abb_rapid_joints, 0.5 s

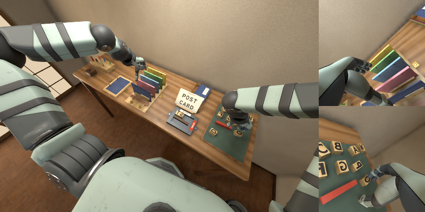R joints 131 9 32 115 68 -10 70, 452 -252 79, 0 1 -100, 25 -97 -1, 43, tips 13 12 104, 20 67 106, 6 67 105, -9 34 55. L joints 152 51 37 114 54 -1 -34, 508 291 205, 0 0 -100, -100 0 0, 81, tips 13 10 103, 18 -89 104, 3 -89 105, -11 -90 102. Torso joints 672. Base. Camera 119 27 592, 50 20 -84, 37 -93 0
T_ROB_R: MoveAbsJ [131.3,9.1,31.9,115.1,67.6,-10.2,70.5], vmax, fine, tool0;
T_ROB_R: g_MoveTo 43.0;
T_ROB_R: Set_thumb [12.5,11.6,104.4];
T_ROB_R: Set_index [19.8,67.1,105.6];
T_ROB_R: Set_middle [5.7,67.3,105.4];
T_ROB_R: Set_ring [-8.5,33.8,55.3];
T_ROB_L: MoveAbsJ [151.9,51.2,36.8,114.2,53.6,-1.3,-33.8], vmax, fine, tool0;
T_ROB_L: g_MoveTo 80.6;
T_ROB_L: Set_thumb [12.6,10.3,103.3];
T_ROB_L: Set_index [17.7,-89.0,104.3];
T_ROB_L: Set_middle [3.4,-89.5,105.3];
T_ROB_L: Set_ring [-10.6,-90.1,102.1];
Set_torso [671.9];
Set_base [0.0,0.0,0.0];

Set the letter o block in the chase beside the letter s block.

T_ROB_R: MoveAbsJ [128.9,13.0,26.4,109.9,68.7,-12.8,72.4], vmax, fine, tool0;
T_ROB_R: g_MoveTo 43.4;
T_ROB_R: Set_thumb [12.6,11.4,104.4];
T_ROB_R: Set_index [19.5,67.0,105.6];
T_ROB_R: Set_middle [5.6,67.3,105.3];
T_ROB_R: Set_ring [-8.5,34.0,55.1];
T_ROB_L: MoveAbsJ [151.9,51.2,36.7,114.3,53.6,-1.3,-33.8], vmax, fine, tool0;
Set_base [0.1,0.2,0.0];
